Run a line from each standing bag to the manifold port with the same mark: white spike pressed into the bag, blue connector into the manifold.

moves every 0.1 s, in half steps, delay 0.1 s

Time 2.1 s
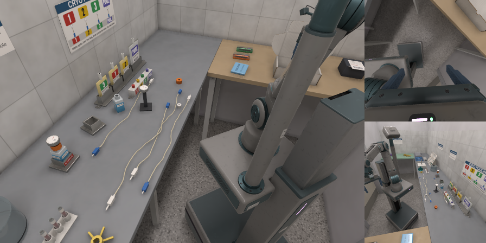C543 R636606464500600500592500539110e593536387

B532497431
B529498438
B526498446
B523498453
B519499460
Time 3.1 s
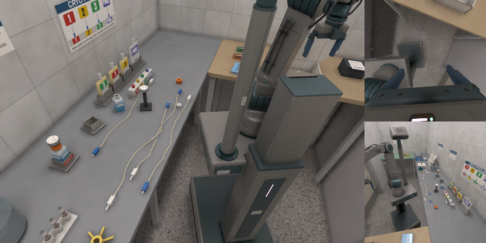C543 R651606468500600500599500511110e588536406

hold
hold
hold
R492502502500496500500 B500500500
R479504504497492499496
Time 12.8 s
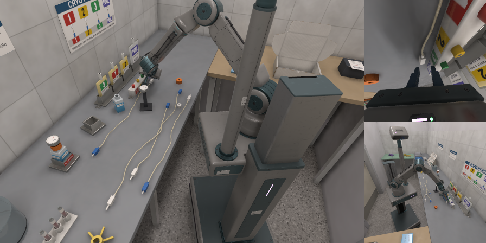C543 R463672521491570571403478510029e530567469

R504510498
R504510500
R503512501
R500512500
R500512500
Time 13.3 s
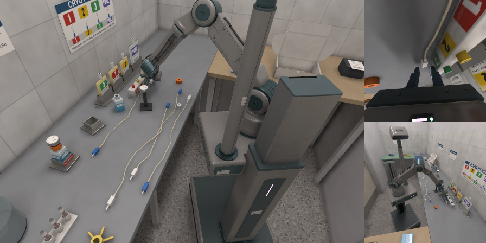C543 R464676521491570571403478510029e528569470

R500512500501498502500
R501512502
R500512500500500500500
R500512500
R500512500
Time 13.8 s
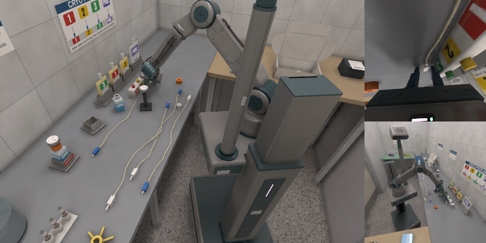C543 R464679521490570571403478509029e527570470

R500510500
R500500500
hold
hold
hold
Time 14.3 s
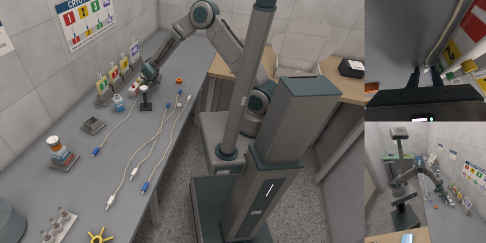C543 R464679521490570571403478509029e527571470

hold
hold
R500500500500500500471
hold
hold
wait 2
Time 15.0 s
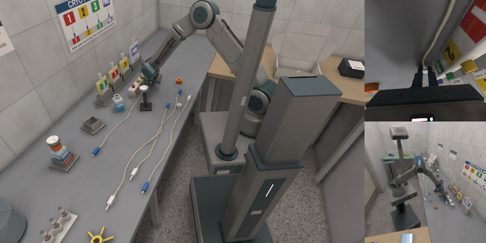C543 R464679521491570571403478509013e527571470

hold
R502490499
R502478499
R504464496496504502500
R508458494492508502500
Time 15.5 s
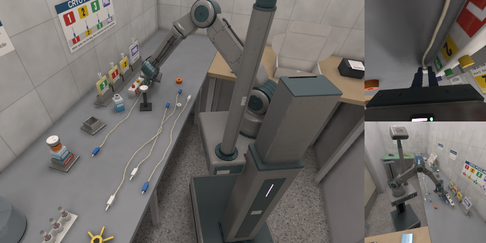C543 R464675520491570571403477510013e529568469

R514456488487516502500
R520460481481522503500
R521466476478526505500
R523470475476528505500
R524474472474528506500
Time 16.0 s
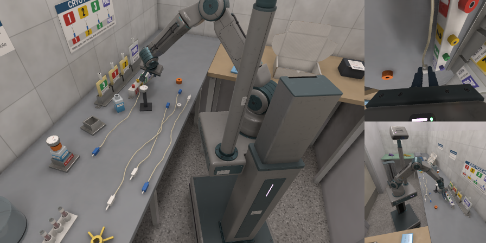C543 R468665515500581559408477532013e536561468

R522474473475528508500
R517474471474528511500
R511474472474528511500
R502472477475528513500
R492470479477528512500
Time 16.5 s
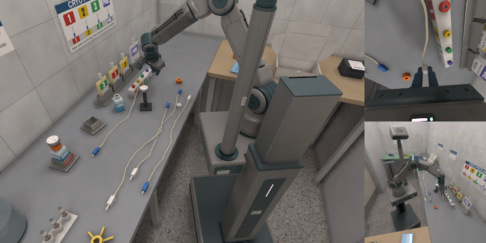C543 R472658509504592539422478559013e543557469

R483468479478528513500
R479468481477528516500
R475468481478528518500
R476466483479528517500
R473466482479528517500
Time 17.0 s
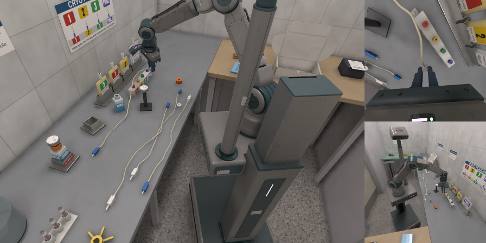C543 R466650504498598520442482580013e546557471

R473466482480528519500
R473466482481526521500
R471466483482526522500
R470468486485526523500
R468470489485526523500
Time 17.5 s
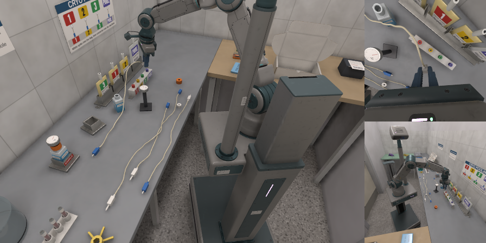C543 R458641500482598507467487593013e550555472

R462472492486526525500
R458474497487526527500
R456476497489526528500
R453476497489526528500
R453476499491526527500
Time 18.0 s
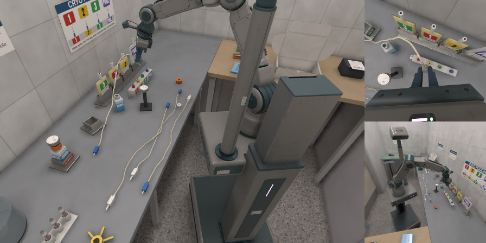C543 R448634499461592504492493599013e552554471

R452476502492526529500
R453476501495526530500
R454476503496526529500
R455476505498526528500
R453476504500524527500
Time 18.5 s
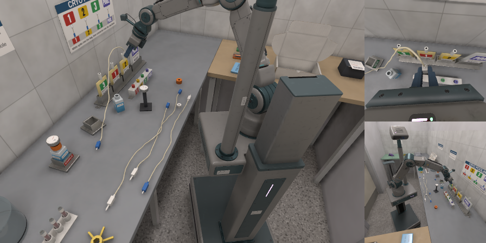C543 R435628500441580512517498599013e550553468

R450482507501520524500
R446490509502516521500
R445502514501512515500
R446510514
R457516513501502502500
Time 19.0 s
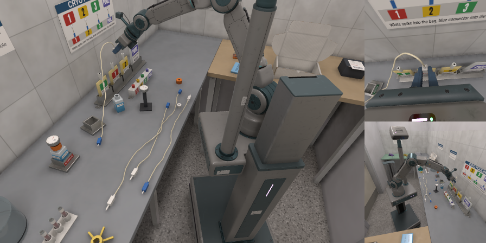C543 R422627503432570521529500596013e542556465

R471518508501502502500
R487514504
R496510502
R501506502
R500504500
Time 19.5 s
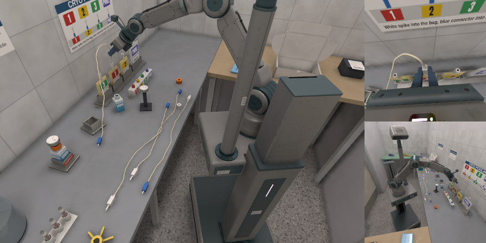C543 R418630504432570522530500595013e537559466

hold
hold
hold
R500502500
R500506500
R497510499
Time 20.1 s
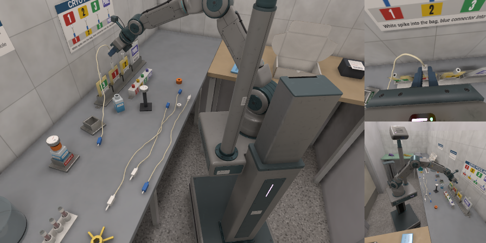C543 R418631504432570522530500595013e537559466

R497512499
R497512499
R498512501
R500512500
R500512500
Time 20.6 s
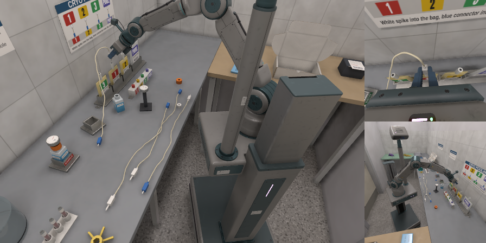C543 R417634504432570522530500595013e536560466

R500512500
R501512502
R503512501
R502512499
R502514499
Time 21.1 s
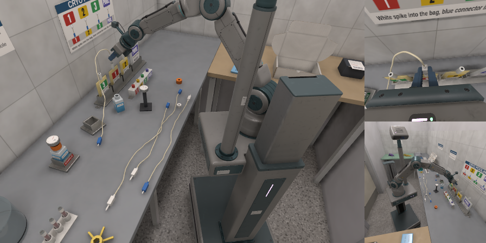C543 R417637504431569522530500595013e535561466

R500516500
R500518500
R500516500
R502518499
R500522500
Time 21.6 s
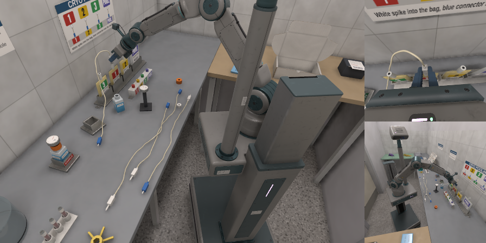C543 R417639504430568522530500595013e534561466

R500526500
R502530499
R502532499
hold
R500520500
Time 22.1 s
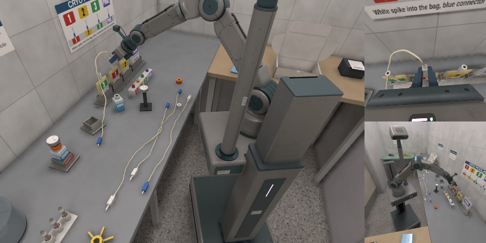C543 R417640504430567522530500595013e534562466

R500516500
R500510500
R500508500
hold
hold
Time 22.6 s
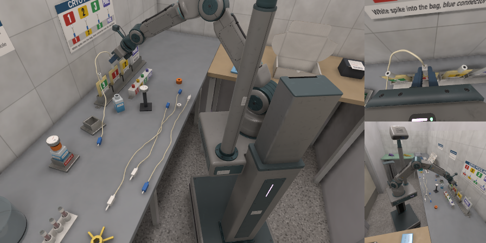C543 R417640504431569522530500595013e534562466

hold
R500500500500500500500
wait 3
R500500500500500500519
hold
hold
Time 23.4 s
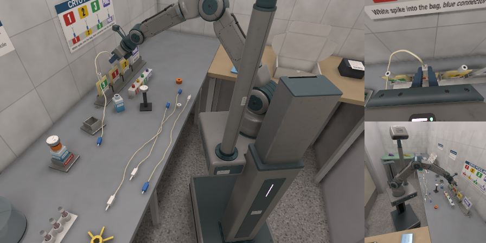C543 R417640504431569522530500595032e534562466

hold
R504500498
R512498496499500498500
R525492492498500496500
R541480488498502496500
R557472485499504494500
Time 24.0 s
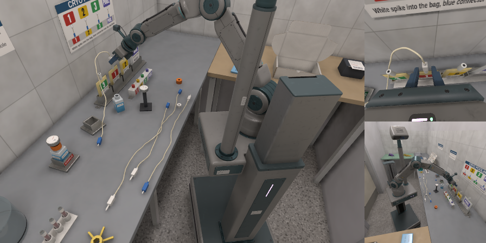C543 R420639503432570522530500595032e537558465

R570466483496508488500
R572468479494514483500
R568476475491520478500
R554486464489524474500
R535500453488526472500
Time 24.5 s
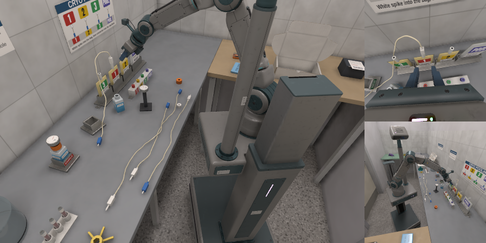C543 R437632497444579525541501591032e546548454

R516514443488526472500
R500526433487526473500
R492532426485524474500
R489532425483524475500
R490532422484524477500
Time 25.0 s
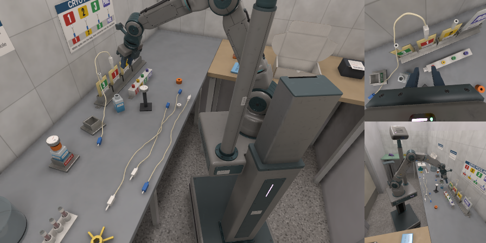C543 R438637481469592523560500580032e536551446

R489530420482526478500
R487530421480526479500
R487530421478524479500
R487532421478524479500
R486530420478524482500
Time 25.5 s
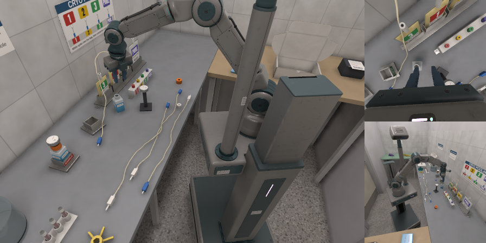C543 R435645460492599511576500564032e523561443

R486530420478524482500
R486528420476524483500
R486528418475524486500
R486528418475526486500
R486526418475526486500
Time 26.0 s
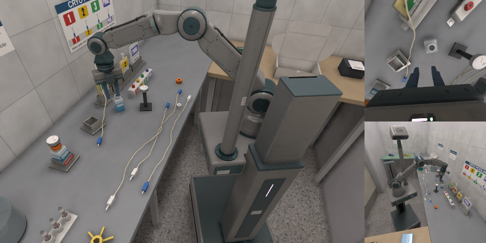C543 R431652439506599490589499546032e512572441

R484526419474524488500
R484526419473524491500
R483526417471524492500
R481528418471524492500
R482530420472524494500
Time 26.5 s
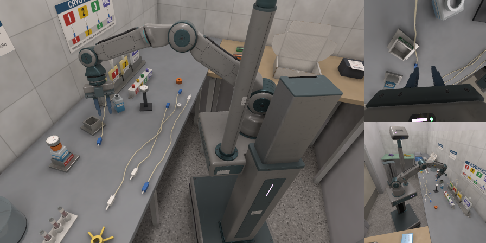C543 R426659418510593465597499525032e505582440

R485532429475522495500
R487538444480518496500
R489544461486514498500
R495544478
R500536491496502500500
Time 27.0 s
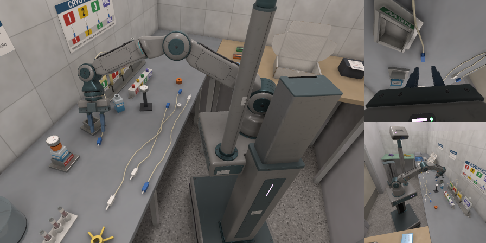C543 R422669403506585447600498510032e501589440

R499522498
R500512500
hold
hold
hold
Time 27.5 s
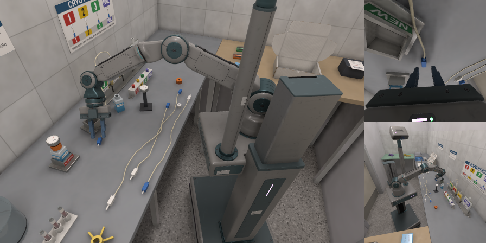C543 R422674402506584446600499509032e500591440

hold
R500502500500502500492
R500506500501506502500
R497510499501510502500
R499510498501512502500
R499512498501510502500
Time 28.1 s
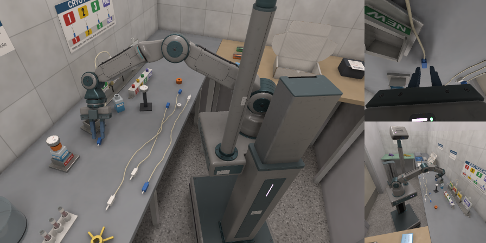C543 R421675402503585447600500505024e501590441

R499512498501506502500
R500512500
R500512500
R500510500
R500510500
